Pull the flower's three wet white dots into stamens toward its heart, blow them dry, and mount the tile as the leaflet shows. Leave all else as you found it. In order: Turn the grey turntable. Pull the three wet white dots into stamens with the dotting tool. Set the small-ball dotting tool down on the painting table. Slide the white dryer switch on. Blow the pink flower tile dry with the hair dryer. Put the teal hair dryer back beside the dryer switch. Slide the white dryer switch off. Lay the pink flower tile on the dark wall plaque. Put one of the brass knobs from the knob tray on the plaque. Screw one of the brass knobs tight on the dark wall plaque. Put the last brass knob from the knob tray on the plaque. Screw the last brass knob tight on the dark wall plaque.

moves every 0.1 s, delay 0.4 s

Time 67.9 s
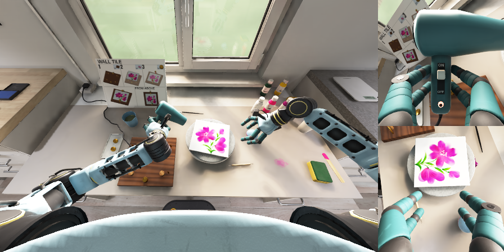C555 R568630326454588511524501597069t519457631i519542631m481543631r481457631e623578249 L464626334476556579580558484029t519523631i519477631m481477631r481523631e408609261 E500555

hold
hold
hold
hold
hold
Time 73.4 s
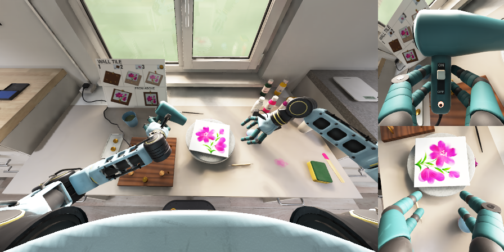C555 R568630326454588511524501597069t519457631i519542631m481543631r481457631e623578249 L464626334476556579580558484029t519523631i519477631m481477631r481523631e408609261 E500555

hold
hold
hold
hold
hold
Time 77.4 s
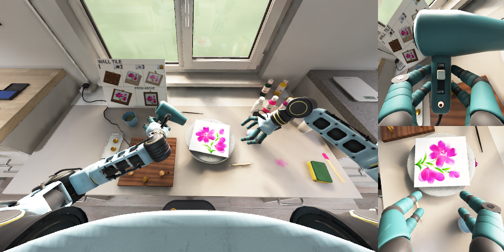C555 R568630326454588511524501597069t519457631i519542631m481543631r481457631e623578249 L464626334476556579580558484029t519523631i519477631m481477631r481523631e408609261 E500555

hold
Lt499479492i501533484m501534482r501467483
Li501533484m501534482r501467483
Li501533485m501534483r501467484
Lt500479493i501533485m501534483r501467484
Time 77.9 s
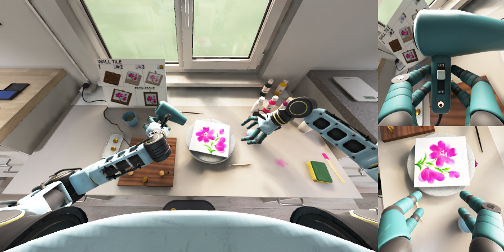C555 R568630326454588511524501597069t519457631i519542631m481543631r481457631e623578249 L464626334476556579580558484029t519523631i519477631m481477631r481523631e408609261 E500555

Li501533485m501534483r501467484
Li501533485m501534483r501467484
Li501532485m501534483r501467484
Li501532484m501534482r501467483
Li501532484m501534482r501467483
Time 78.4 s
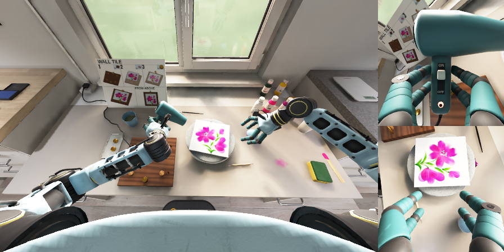C555 R568630326454588511524501597069t519457631i519542631m481543631r481457631e623578249 L464626334476556579580558484029t518523631i519478631m481477631r481523631e408609261 E500555

Li501532485m501534483r501467484
hold
hold
hold
hold
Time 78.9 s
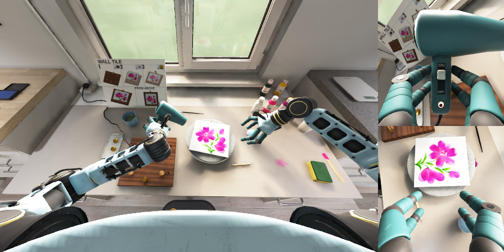C555 R568630326454588511524501597069t519457631i519542631m481543631r481457631e623578249 L464626334476556579580558484029t518523631i519478631m481478631r481523631e408609261 E500555

hold
hold
hold
hold
hold
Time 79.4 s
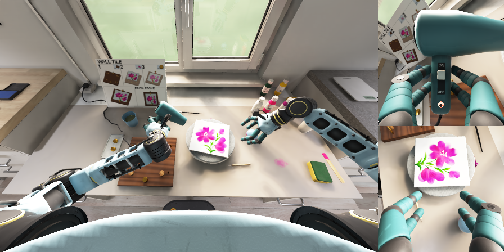C555 R568630326454588511524501597069t519457631i519542631m481543631r481457631e623578249 L464626334476556579580558484029t518523631i519478631m481478631r481523631e408609261 E500555

hold
hold
hold
hold
hold
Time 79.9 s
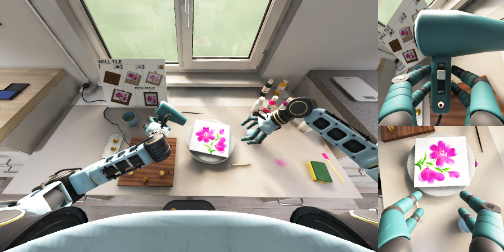C555 R568630326454588511524501597069t519457631i519542631m481543631r481457631e623578249 L464626334476556579580558484029t518523631i519478631m481478631r481523631e408609261 E500555

hold
hold
hold
hold
hold
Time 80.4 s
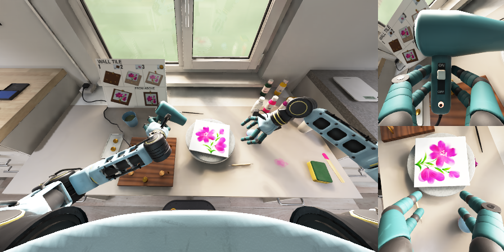C555 R568630326454588511524501597069t519457631i519542631m481543631r481457631e623578249 L464626334476556579580558484029t518523631i519478631m481478631r481523631e408609261 E500555

hold
hold
hold
hold
hold
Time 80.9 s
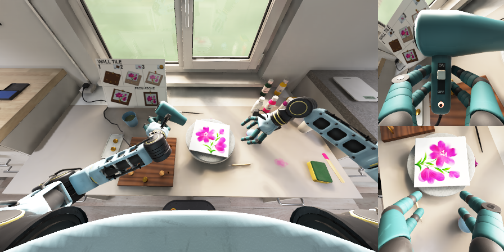C555 R568630326454588511524501597069t519457631i519542631m481543631r481457631e623578249 L464626334476556579580558484029t518523631i519478631m481478631r481523631e408609261 E500555

hold
hold
hold
hold
hold
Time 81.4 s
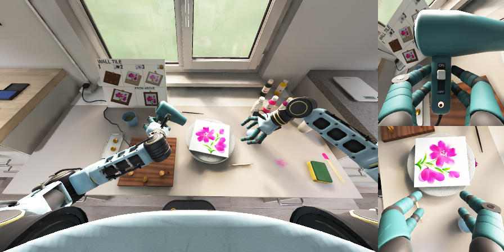C555 R568630326454588511524501597069t519457631i519542631m481543631r481457631e623578249 L464626334476556579580558484029t518523631i519478631m481478631r481523631e408609261 E500555

hold
hold
hold
hold
hold
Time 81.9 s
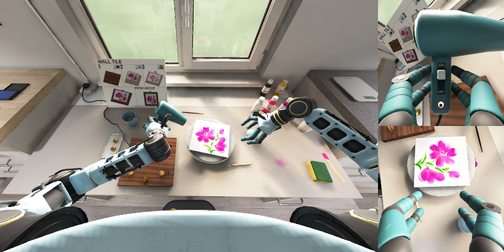C555 R568630326454588511524501597069t519457631i519542631m481543631r481457631e623578249 L464626334476556579580558484029t518523631i519478631m481478631r481523631e408609261 E500555

hold
hold
hold
hold
hold
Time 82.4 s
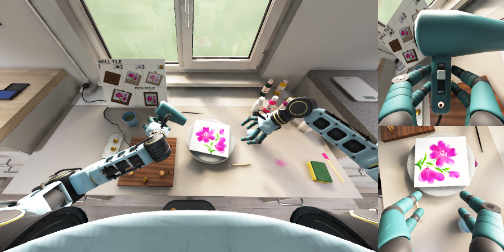C555 R568630326454588511524501597069t519457631i519542631m481543631r481457631e623578249 L464626334476556579580558484029t518523631i519478631m481478631r481523631e408609261 E500555

hold
hold
hold
hold
hold
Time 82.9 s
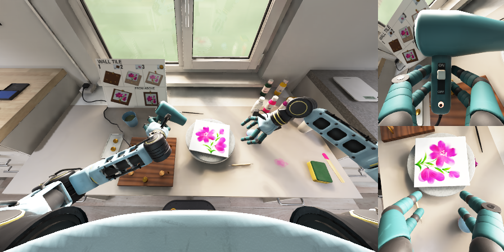C555 R568630326454588511524501597069t519457631i519542631m481543631r481457631e623578249 L464626334476556579580558484029t518523631i519478631m481478631r481523631e408609261 E500555

hold
hold
hold
hold
hold
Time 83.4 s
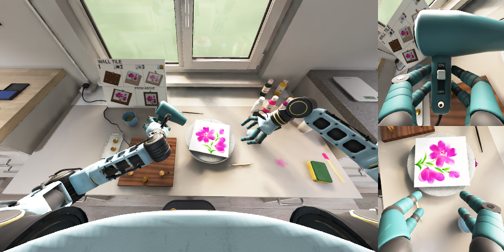C555 R568630326454588511524501597069t519457631i519542631m481543631r481457631e623578249 L464626334476556579580558484029t518523631i519478631m481478631r481523631e408609261 E500555

hold
hold
hold
hold
hold
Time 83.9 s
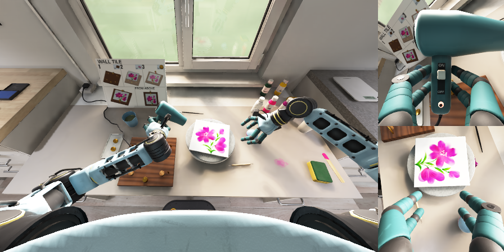C555 R568630326454588511524501597069t519457631i519542631m481543631r481457631e623578249 L464626334476556579580558484029t518523631i519478631m481478631r481523631e408609261 E500555

hold
hold
hold
hold
hold
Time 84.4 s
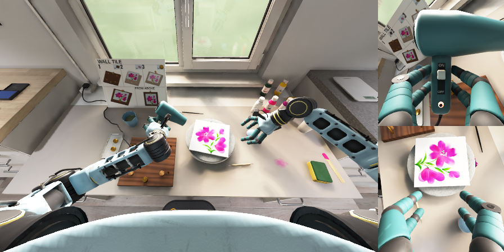C555 R568630326454588511524501597069t519457631i519542631m481543631r481457631e623578249 L464626334476556579580558484029t518523631i519478631m481478631r481523631e408609261 E500555

hold
hold
hold
hold
hold
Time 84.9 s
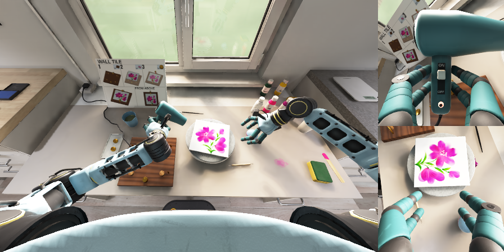C555 R568630326454588511524501597069t519457631i519542631m481543631r481457631e623578249 L464626334476556579580558484029t518523631i519478631m481478631r481523631e408609261 E500555

hold
hold
hold
hold
hold
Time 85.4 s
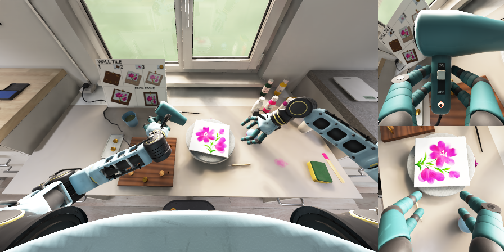C555 R568630326454588511524501597069t519457631i519542631m481543631r481457631e623578249 L464626334476556579580558484029t518523631i519478631m481478631r481523631e408609261 E500555

hold
hold
hold
hold
hold
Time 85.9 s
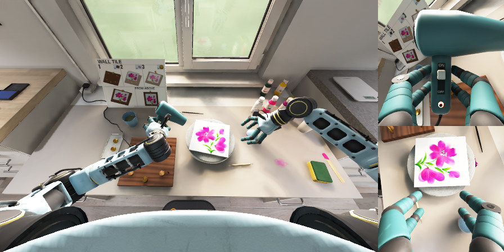C555 R568630326454588511524501597069t519457631i519542631m481543631r481457631e623578249 L464626334476556579580558484029t518523631i519478631m481478631r481523631e408609261 E500555

hold
hold
Lt501479492i499532484m499533483r499467483
hold
hold
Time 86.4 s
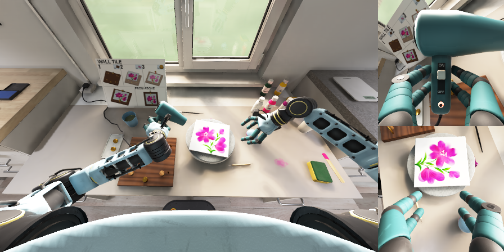C555 R568630326454588511524501597069t519457631i519542631m481543631r481457631e623578249 L464626334476556579580558484029t518523631i519478631m481478631r481523631e408609261 E500555

hold
hold
hold
hold
hold
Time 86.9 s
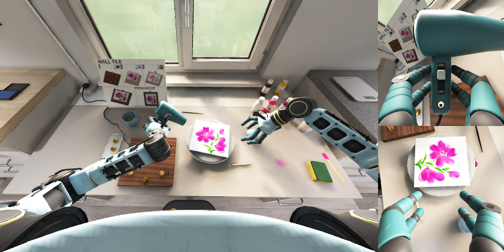C555 R568630326454588511524501597069t519457631i519542631m481543631r481457631e623578249 L464626334476556579580558484029t519523631i519478631m481478631r481523631e408609261 E500555

hold
hold
hold
hold
hold
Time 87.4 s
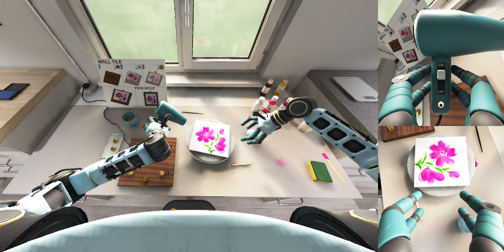C555 R568630326454588511524501597069t519457631i519542631m481543631r481457631e623578249 L464626334476556579580558484029t519523631i519478631m481478631r481523631e408609261 E500555

hold
hold
hold
hold
hold
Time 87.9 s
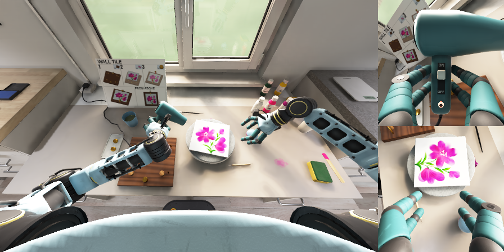C555 R568630326454588511524501597069t519457631i519542631m481543631r481457631e623578249 L464626334476556579580558484029t519523631i519478631m481478631r481523631e408609261 E500555

hold
hold
hold
hold
hold
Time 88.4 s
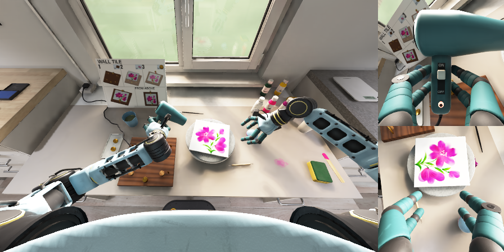C555 R568630326454588511524501597069t519457631i519542631m481543631r481457631e623578249 L464626334476556579580558484029t519523631i519478631m481478631r481523631e408609261 E500555

hold
hold
hold
hold
hold
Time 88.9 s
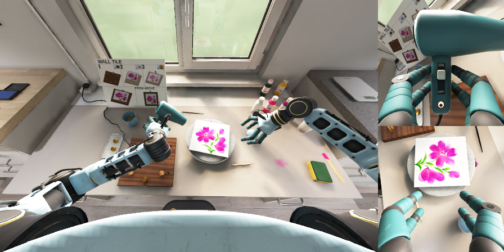C555 R568630326454588511524501597069t519457631i519542631m481543631r481457631e623578249 L464626334476556579580558484029t519523631i519478631m481478631r481523631e408609261 E500555

hold
hold
hold
hold
hold
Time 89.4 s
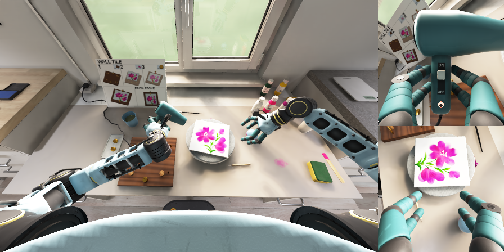C555 R568630326454588511524501597069t519457631i519542631m481543631r481457631e623578249 L464626334476556579580558484029t519523631i519478631m481478631r481523631e408609261 E500555

hold
hold
hold
hold
hold
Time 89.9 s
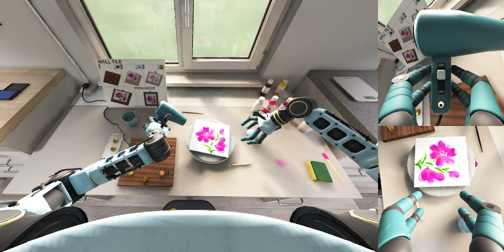C555 R568630326454588511524501597069t519457631i519542631m481543631r481457631e623578249 L464626334476556579580558484029t519523631i519478631m481478631r481523631e408609261 E500555

hold
hold
hold
hold
hold
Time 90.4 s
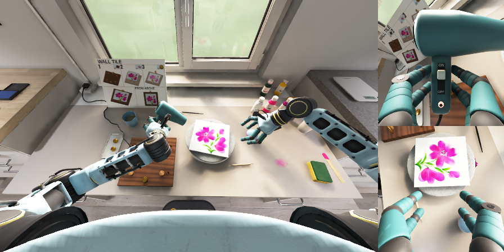C555 R568630326454588511524501597069t519457631i519542631m481543631r481457631e623578249 L464626334476556579580558484029t519523631i519478631m481478631r481523631e408609261 E500555

hold
hold
hold
hold
hold
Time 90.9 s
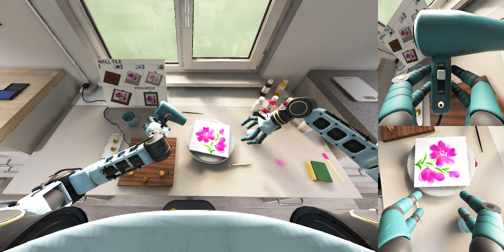C555 R568630326454588511524501597069t519457631i519542631m481543631r481457631e623578249 L464626334476556579580558484029t519523631i519478631m481478631r481523631e408609261 E500555

hold
hold
hold
hold
hold
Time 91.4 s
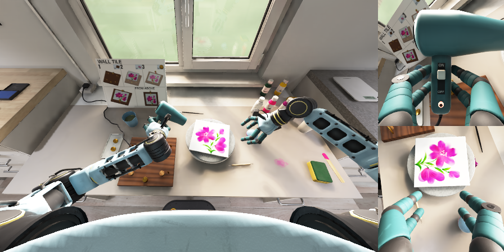C555 R568630326454588511524501597069t519457631i519542631m481543631r481457631e623578249 L464626334476556579580558484029t519523631i519478631m481478631r481523631e408609261 E500555

hold
hold
hold
hold
hold
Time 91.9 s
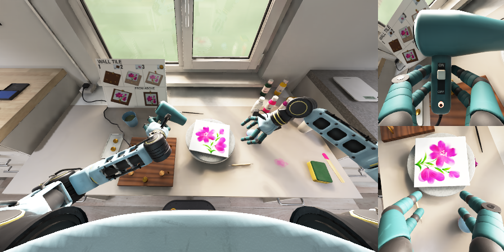C555 R568630326454588511524501597069t519457631i519542631m481543631r481457631e623578249 L464626334476556579580558484029t519523631i519478631m481478631r481523631e408609261 E500555

hold
hold
hold
hold
hold
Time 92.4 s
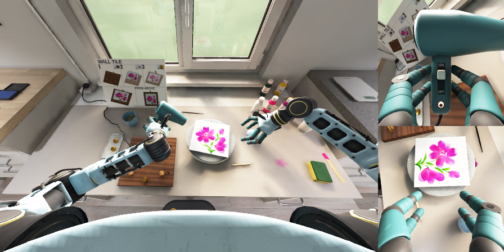C555 R568630326454588511524501597069t519457631i519542631m481543631r481457631e623578249 L464626334476556579580558484029t519523631i519478631m481478631r481523631e408609261 E500555

hold
hold
hold
hold
hold
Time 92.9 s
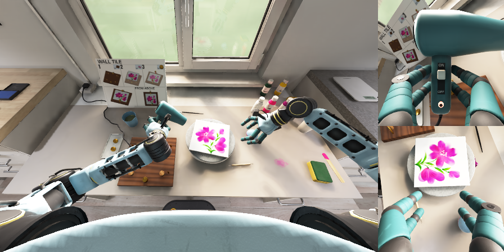C555 R568630326454588511524501597069t519457631i519542631m481543631r481457631e623578249 L464626334476556579580558484029t519523631i519478631m481478631r481523631e408609261 E500555

hold
hold
hold
hold
hold
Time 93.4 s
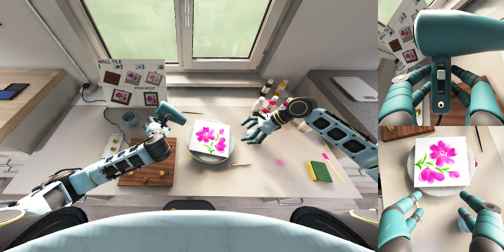C555 R568630326454588511524501597069t519457631i519542631m481543631r481457631e623578249 L464626334476556579580558484029t519523631i519478631m481478631r481523631e408609261 E500555

hold
hold
hold
hold
hold
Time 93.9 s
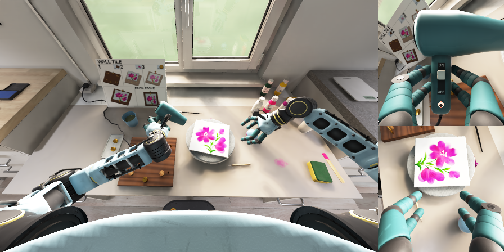C555 R568630326454588511524501597069t519457631i519542631m481543631r481457631e623578249 L464626334476556579580558484029t519523631i519478631m481478631r481523631e408609261 E500555

hold
L490496498500499498500
L478493496498498496500
L459490494495496493500
L445487492493495491500e456472480
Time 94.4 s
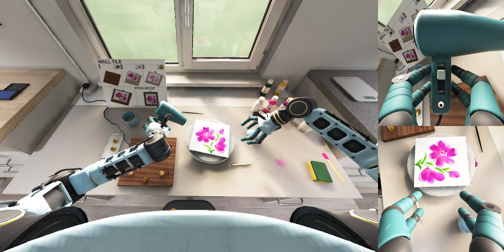C555 R568630326454588511524501597069t519457631i519542631m481543631r481457631e623578249 L464626334476556579580558484029t519523631i519478631m481478631r481523631e408609261 E500555

L436485491492494490500e449460476
L432483491492494490500
L431482491491494490500
L430482490491493490500
R500499499 L431482490491493490500
